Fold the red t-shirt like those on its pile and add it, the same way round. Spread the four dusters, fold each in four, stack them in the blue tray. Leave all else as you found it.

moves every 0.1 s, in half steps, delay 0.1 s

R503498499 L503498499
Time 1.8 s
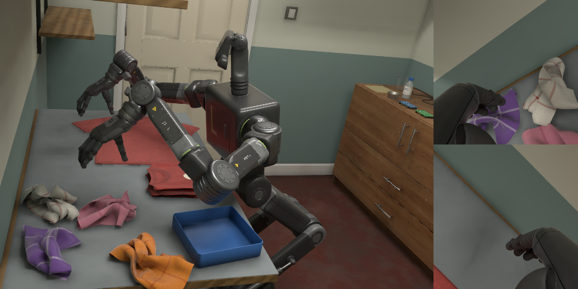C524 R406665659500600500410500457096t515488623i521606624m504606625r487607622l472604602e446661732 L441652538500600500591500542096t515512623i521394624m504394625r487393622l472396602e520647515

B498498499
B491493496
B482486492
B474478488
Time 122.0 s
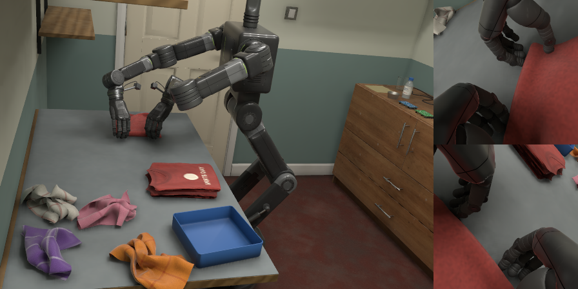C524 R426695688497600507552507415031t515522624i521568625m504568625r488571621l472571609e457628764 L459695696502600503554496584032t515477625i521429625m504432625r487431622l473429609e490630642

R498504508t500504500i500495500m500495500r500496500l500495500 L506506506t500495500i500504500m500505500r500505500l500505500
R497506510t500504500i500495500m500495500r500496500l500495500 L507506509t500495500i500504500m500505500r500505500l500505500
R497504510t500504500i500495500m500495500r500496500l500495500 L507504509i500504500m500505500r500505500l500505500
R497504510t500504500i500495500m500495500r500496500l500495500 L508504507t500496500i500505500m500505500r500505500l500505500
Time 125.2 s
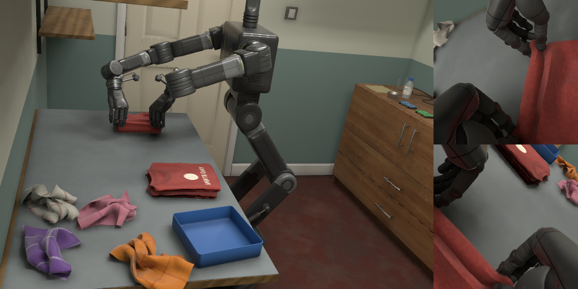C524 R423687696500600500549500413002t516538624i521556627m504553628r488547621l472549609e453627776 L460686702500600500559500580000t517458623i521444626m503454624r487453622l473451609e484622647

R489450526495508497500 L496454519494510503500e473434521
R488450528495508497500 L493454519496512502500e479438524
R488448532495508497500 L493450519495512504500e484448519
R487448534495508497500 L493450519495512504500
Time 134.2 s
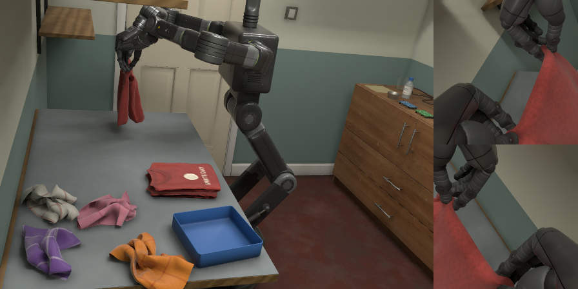C524 R420626724493600494427491432002t511538624i521554627m502555629r488547621l472549609e451593821 L428626689492600504590509457000t519455623i521441627m504458622r487453622l473451609e507581618

R512496495501514498500 L487496490498512499500
R512498495503512499500e495484485 L489498491499510497500
R510498494503510499500 L491498492499510497500m501505497
R510498494501508498500 L492498493500508500500
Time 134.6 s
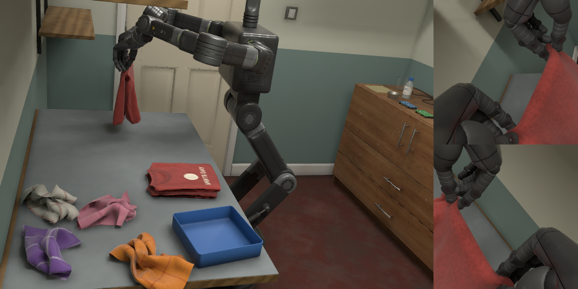C524 R422626723493600496421492439002t510538624i521554627m502555629r488547621l472549609e451591818 L425626687494600504586507450000t519455623i521441627m504458622r487453622l473451609e506582619

R509498496501508498500 L494498494500506500500
L498498496500504500500
hold
hold
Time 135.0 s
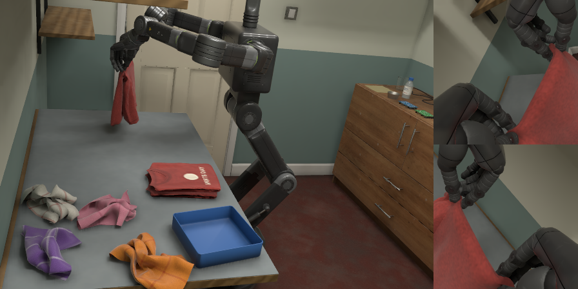C524 R423626722494600497419493442002t510538624i521554627m502555629r488547621l472549609e450590817 L424626686494600504584507447000t519455623i522441627m505457623r487453622l473451609e506583619

hold
hold
B498506502
B496515506
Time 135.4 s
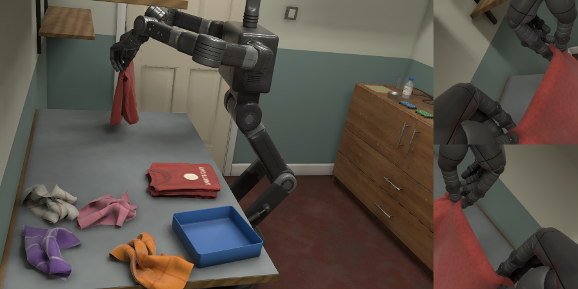C524 R423626722494600497419493442002t510538624i521554627m502555629r488547621l472549609e450590816 L424626686494600504584507447000t519455623i522441627m505457623r487453622l473451609e507583618

B493525510
B490535514
B488543517
R505496496 B486550520
